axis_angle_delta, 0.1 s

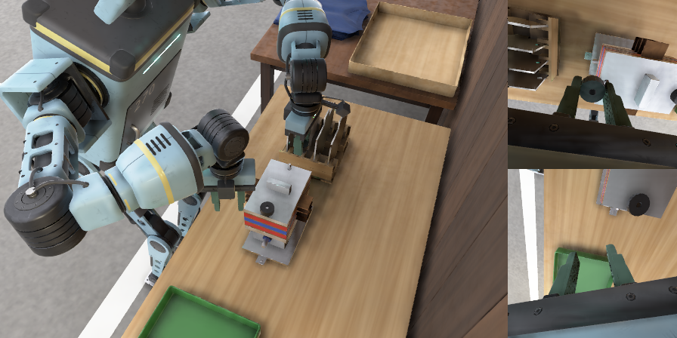R 444 -259 259, -1 -1 -100, 91 41 -2, 39. L 524 -16 235, 0 -1 -100, -7 -100 1, 30. Base. Camera 714 -720 1005, -27 59 -77, 92 39 -2

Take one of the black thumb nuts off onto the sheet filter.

right position: 0.7 0.8 -0.5; rotation: 0.01 -0.02 -1.00 27.1
left position: 0.4 0.7 -0.2; rotation: 0.00 -0.01 -1.00 27.5; gripper: 2.3
base: 0.0 0.0 0.0
